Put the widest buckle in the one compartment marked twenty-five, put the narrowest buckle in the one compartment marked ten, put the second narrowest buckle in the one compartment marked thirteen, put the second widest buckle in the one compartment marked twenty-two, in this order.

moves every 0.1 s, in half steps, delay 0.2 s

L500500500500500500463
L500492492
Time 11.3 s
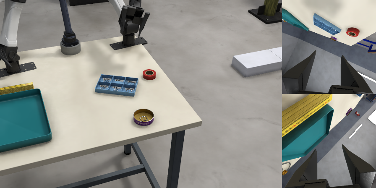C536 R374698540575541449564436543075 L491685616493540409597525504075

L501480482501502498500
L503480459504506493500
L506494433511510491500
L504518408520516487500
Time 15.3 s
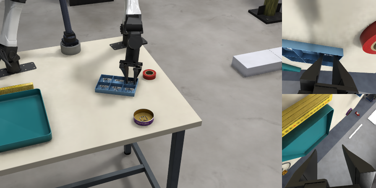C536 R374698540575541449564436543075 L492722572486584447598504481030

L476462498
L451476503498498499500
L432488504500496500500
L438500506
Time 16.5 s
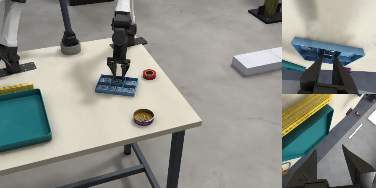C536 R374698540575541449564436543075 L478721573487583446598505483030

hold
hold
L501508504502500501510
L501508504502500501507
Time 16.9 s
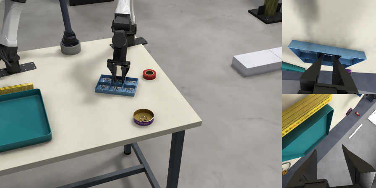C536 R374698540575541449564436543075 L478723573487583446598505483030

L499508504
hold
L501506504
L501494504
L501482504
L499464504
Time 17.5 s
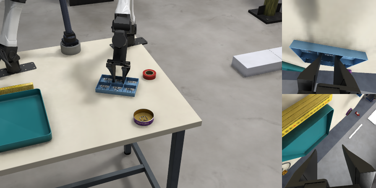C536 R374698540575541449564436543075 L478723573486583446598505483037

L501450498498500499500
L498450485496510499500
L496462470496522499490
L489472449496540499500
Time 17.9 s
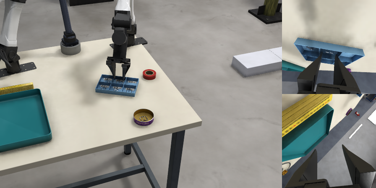C536 R374698540575541449564436543075 L478718574487584447598505483037

L486484436496552499500
L489500441498548499500
L492510461500536500500
L495512482500518500500
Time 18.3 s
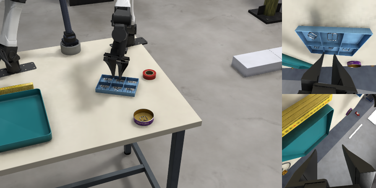C536 R374698540575541449564436543075 L476713566476582449592503461027

L498506491
hold
hold
L503504497499516502500
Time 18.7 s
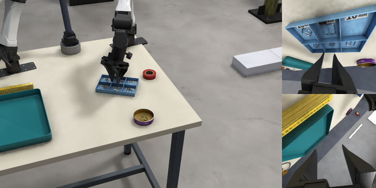C536 R374698540575541449564436543075 L475714561468582453585503447027

L505510495498528501500
L505524495498524501500
L502538499
L501544498
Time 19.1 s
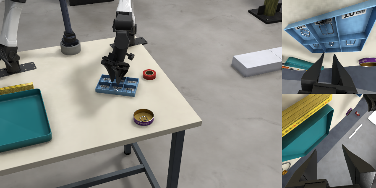C536 R374698540575541449564436543075 L476715560464582455580503440027

L500542500502500501500
L502532501
L505520504
hold
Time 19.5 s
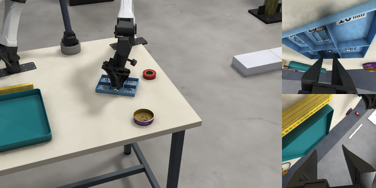C536 R374698540575541449564436543075 L476721559462581456577502437027

L501508502
L501510502502500501485
hold
L501508504
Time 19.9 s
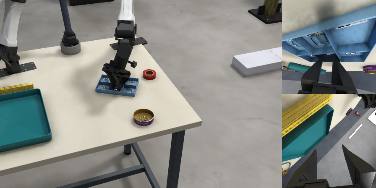C536 R374698540575541449564436543075 L476723559462581456577502437027

L501508504502500501494
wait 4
L501496504
L499482504
L499464502
L505450497498500499500
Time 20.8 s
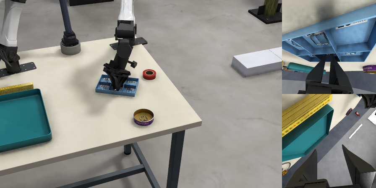C536 R374698540575541449564436543075 L476723559461581456577503437015

L516448502496498499500
L529458516496496499500
L555474536498490499500
L575488552498486499500
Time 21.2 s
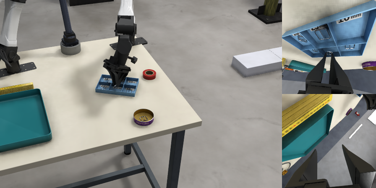C536 R374698540575541449564436543075 L477717561462582457577503437015

L569502552500488500500
L549512540500492500500
L523526521
L509536511
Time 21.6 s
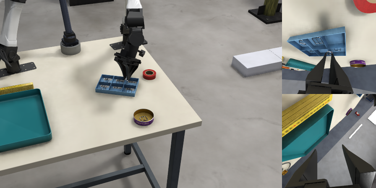C536 R374698540575541449564436543075 L489714568466582454582502443015

L501538502
L498536499
L501530502
L503522505
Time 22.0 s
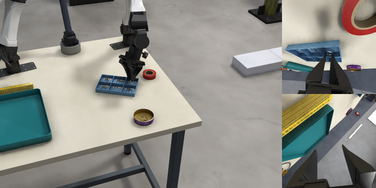C536 R374698540575541449564436543075 L492719571467582453583502444015

hold
hold
hold
L499506502502500501515
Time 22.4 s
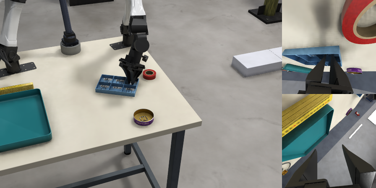C536 R374698540575541449564436543075 L492723571467582453583502444015

hold
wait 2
L499498502
L501486502
L503470503
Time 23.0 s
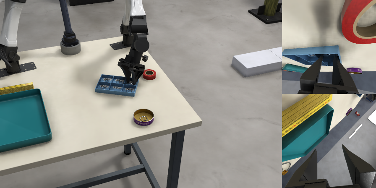C536 R374698540575541449564436543075 L492723571467582453583502444030

L500456500
L491446494496500501500
L478446488495498503500
L451454482495492503500
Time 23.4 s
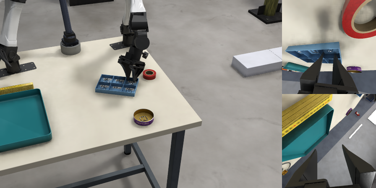C536 R374698540575541449564436543075 L492718572467583454583503444030

L412468472497488503500
L387480465499486504500
L381488459501484502500
L398502462502486501500
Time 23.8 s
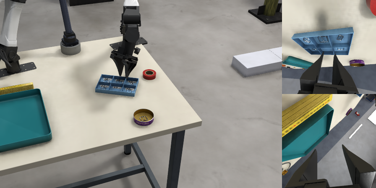C536 R374698540575541449564436543075 L480712568467581451586504449030

L424520473504490499500
L454524487
L477516494
hold
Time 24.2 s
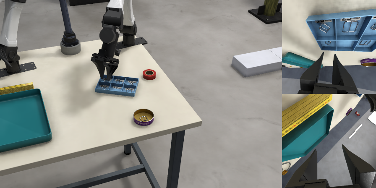C536 R374698540575541449564436543075 L463712563471582450590505456030

hold
L500508494498510499500
L500518494498518499500
L497528497498516499500
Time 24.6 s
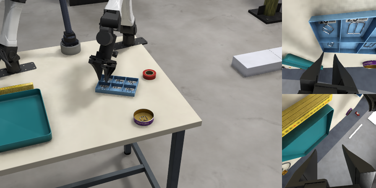C536 R374698540575541449564436543075 L462714563471582451589505456030

L501536498
L502540501
L502540501
L501530502
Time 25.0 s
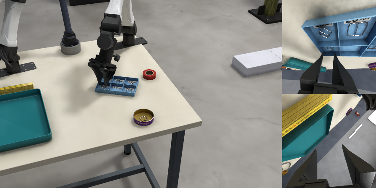C536 R374698540575541449564436543075 L461719562467581452586504448030

L501520502
hold
hold
L503510503502502501485
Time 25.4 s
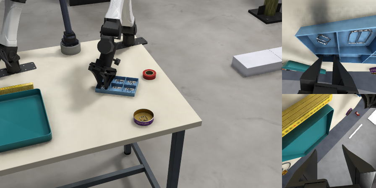C536 R374698540575541449564436543075 L461723562467581452586504448030

hold
L501510504
L499510504502500499493
hold
hold
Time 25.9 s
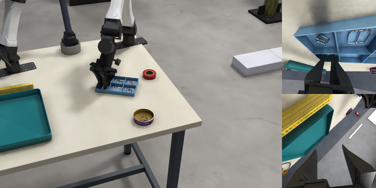C536 R374698540575541449564436543075 L461722562466581452585504448019

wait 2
L501496504
L501480504
L503462503
L502450499
L510452492496496499500
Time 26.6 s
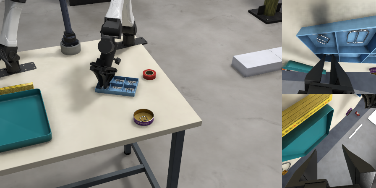C536 R374698540575541449564436543075 L461721563467582454585505448018

L525464490496490499500
L547478488498482501500
L563490488499474502500
L561500488500476500500
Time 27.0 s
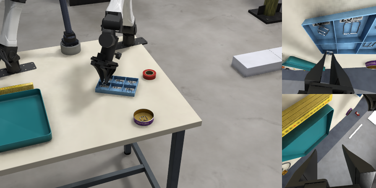C536 R374698540575541449564436543075 L464715562469582452587504451018

L546508490500482500500
L524522494498490499500
L509540498
L504548501
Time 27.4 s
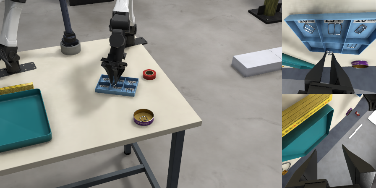C536 R374698540575541449564436543075 L474715560475582448593505463018

L506544502
L501532502
L503518503
hold
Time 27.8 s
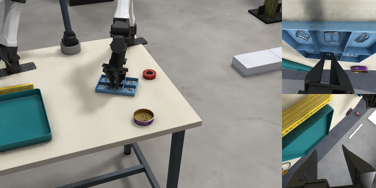C536 R374698540575541449564436543075 L475722560476582448593505464018

L503510505
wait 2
L502510507504500501510
L502510507504500499507
hold
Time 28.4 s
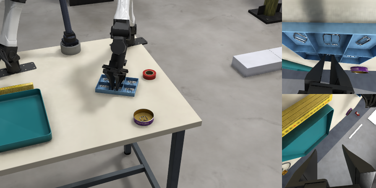C536 R374698540575541449564436543075 L475723559476581447593504464018

hold
L505506505
L505496505
L503482505
L503466503
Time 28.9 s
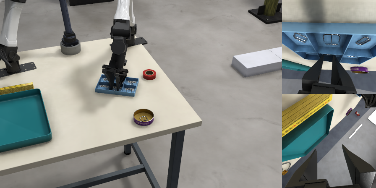C536 R374698540575541449564436543075 L475723559476581447593504464025

L505448497498498501500
L511432484486494505500
L521422468475488508514
L536426444466476511500
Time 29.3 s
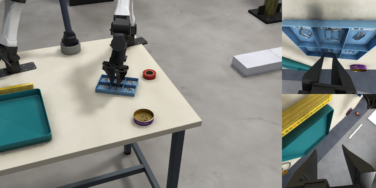C536 R374698540575541449564436543075 L476717560476582448593505465025

L551434419459464514500
L567450398459454512500
L579466387469448508500
L586484374482446504500
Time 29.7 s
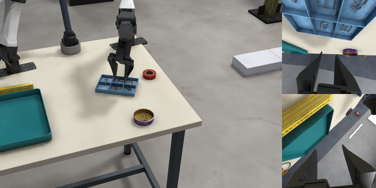C536 R374698540575541449564436543075 L483704548482566428598506480039

L588498368496444501500
L578514380510448501500
L567532398522454504500
L550556431528468505500
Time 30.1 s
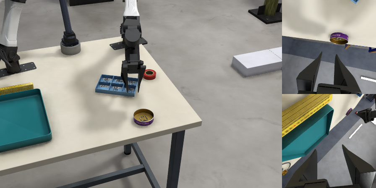C536 R374698540575541449564436543075 L498701525508558419599507515039

L534570458529478508500
L518564486523488506500
hold
hold
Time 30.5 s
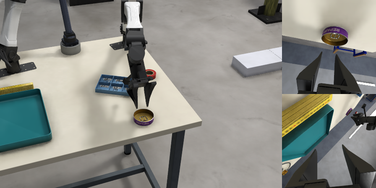C536 R374698540575541449564436543075 L507708511520569430594507534039

hold
L510496494498494499500
L514504495499492502500
L513524499501494502500
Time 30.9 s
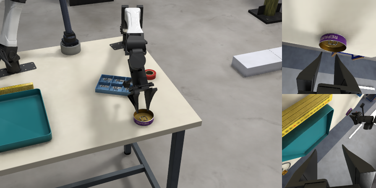C536 R374698540575541449564436543075 L507713512520573434593506536039

L510544503506496502500
L505552504508498502500
L503552503508498502500
L503538503506498502500
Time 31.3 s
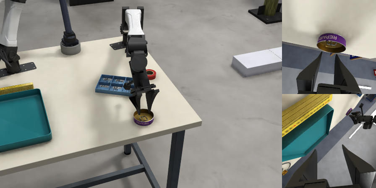C536 R374698540575541449564436543075 L508716511521573435592507539039

L502522501
hold
hold
hold
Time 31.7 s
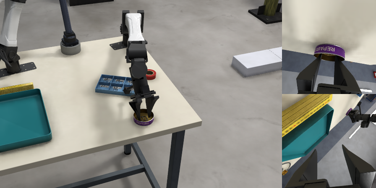C536 R374698540575541449564436543075 L508722512521575438592507539039

L504506501502500501485
hold
hold
hold
hold
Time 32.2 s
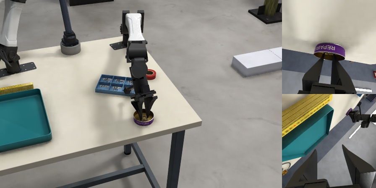C536 R374698540575541449564436543075 L509721511521575437592507539024

hold
L501510502502498501515
hold
L505512504
hold
L501514502
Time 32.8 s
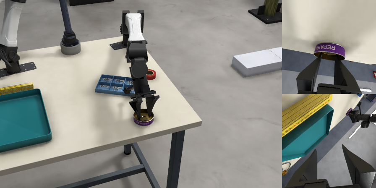C536 R374698540575541449564436543075 L508721511521575437592507539039

L501518502
L501518502
hold
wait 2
L501510502502500501485
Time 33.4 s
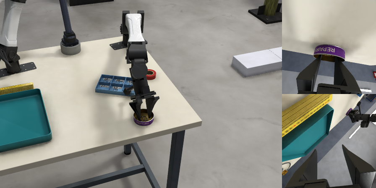C536 R374698540575541449564436543075 L508722511521575437592507539039

hold
hold
L501510502502500501493
hold
hold
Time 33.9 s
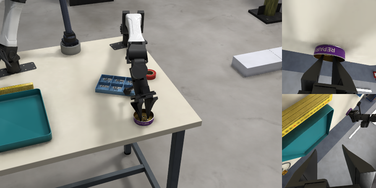C536 R374698540575541449564436543075 L508722511521575437592507539028

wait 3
L501496502500500500500
L501482504499500498500
L503464505495500496500
L503448505492500498500
L494432509486502496500
L483424518481506495500
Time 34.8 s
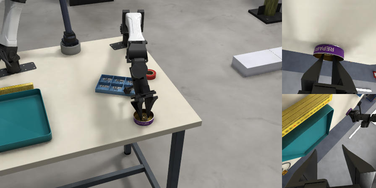C536 R374698540575541449564436543075 L508721512522575437592506539027

L458428540477514494500
L436438559473522493500
L415454583475528493500
L403470596481532495500
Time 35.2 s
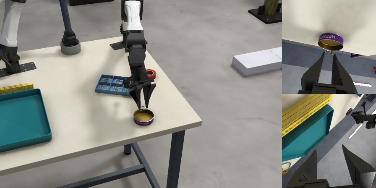C536 R374698540575541449564436543075 L505710516521569430593507535027

L401486606490534497500
L402500610500534500500
L404508611508534500500
L403508606515534500500
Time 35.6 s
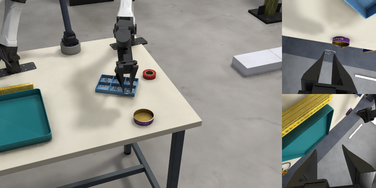C536 R374698540575541449564436543075 L487702532507557418599508515027

L412516596519530497500
L423528585522526496500
L443544563522520496500
L464552542519514497500
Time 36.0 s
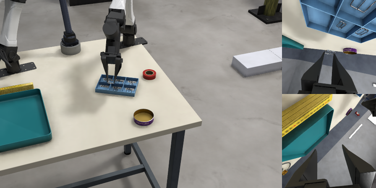C536 R374698540575541449564436543075 L470705552491565424600508494027

L480536521513508497500
hold
L498508506
hold
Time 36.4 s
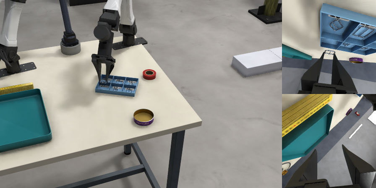C536 R374698540575541449564436543075 L462713561485573434599507485027

L497506503
L499514504
L499522504
L498534506
L501540504500502500500
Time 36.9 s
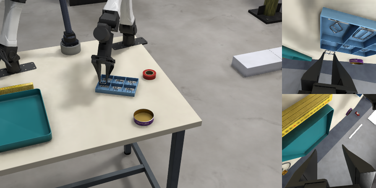C536 R374698540575541449564436543075 L462714561485574434599507485027

L499540504
L498534501
L498524501
L497516503
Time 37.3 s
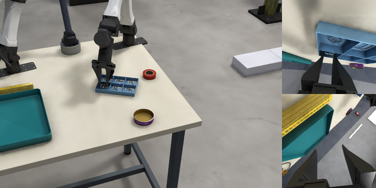C536 R374698540575541449564436543075 L462720562485574434599507485027

hold
hold
hold
L499508504502502501510
L499508504502502501507
